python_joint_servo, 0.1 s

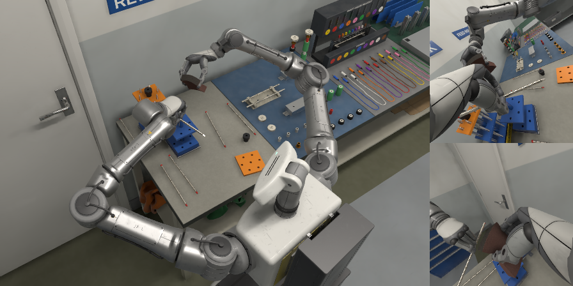R joints 83 65 -51 86 133 -61 28, 671 -138 327, -41 69 -59, 86 51 0, 37, tips 13 19 135, 25 73 136, 7 71 136, -11 71 132. L joints 92 56 -63 115 94 -47 11, 599 -24 259, 14 -22 -96, -28 93 -25, 0, tips 18 -42 121, 20 -59 122, 7 -49 67, -11 -47 60. Torso joints 569. Base. Camera -240 538 1362, 47 -42 -78, -65 -76 1
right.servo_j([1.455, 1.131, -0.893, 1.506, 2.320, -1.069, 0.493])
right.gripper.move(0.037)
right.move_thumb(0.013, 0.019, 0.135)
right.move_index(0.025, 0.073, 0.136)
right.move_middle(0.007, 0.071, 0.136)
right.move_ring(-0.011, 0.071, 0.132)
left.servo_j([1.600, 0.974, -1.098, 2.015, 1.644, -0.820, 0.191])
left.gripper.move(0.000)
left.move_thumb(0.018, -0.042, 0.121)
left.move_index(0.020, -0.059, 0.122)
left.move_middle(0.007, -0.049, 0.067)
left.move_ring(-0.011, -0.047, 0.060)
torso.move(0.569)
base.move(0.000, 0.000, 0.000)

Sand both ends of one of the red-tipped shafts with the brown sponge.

right.servo_j([1.462, 1.131, -0.887, 1.512, 2.326, -1.065, 0.512])
right.gripper.move(0.022)
right.move_thumb(0.015, 0.028, 0.135)
right.move_index(0.025, 0.069, 0.135)
right.move_middle(0.007, 0.068, 0.135)
right.move_ring(-0.011, 0.069, 0.132)
left.servo_j([1.561, 0.889, -0.966, 1.832, 1.994, -0.997, -0.428])
left.move_thumb(0.019, -0.064, 0.110)
left.move_index(0.024, -0.038, 0.107)
left.move_ring(-0.011, -0.046, 0.059)
base.move(0.000, 0.000, 0.001)
